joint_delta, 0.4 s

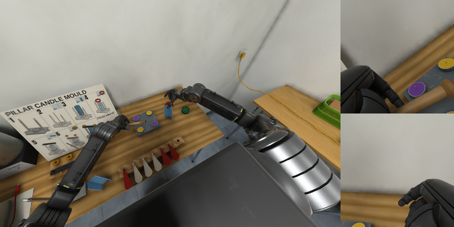R joints 12 53 -21 113 48 -46 62, 525 -224 167, 16 62 -76, 97 -25 0, 52, tips 13 -5 104, 12 83 105, 5 36 62, -8 34 56, -18 33 50. L joints 28 24 -49 102 17 -59 47, 529 22 90, 8 -27 -96, -97 19 -13, 4, tips 13 -28 104, 14 -51 105, 6 -38 53, -8 -34 48, -18 -34 44. Torso joints 794. Base. Head -27 54. Camera 119 -35 655, 53 -27 -81, -46 -89 0

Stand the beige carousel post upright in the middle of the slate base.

R500500500500500500500501t500500500i500500501m500500499r500500500l500500500 L535496429532389483421496t501488496i502512496m500500501r500499499l500500500 B500500500
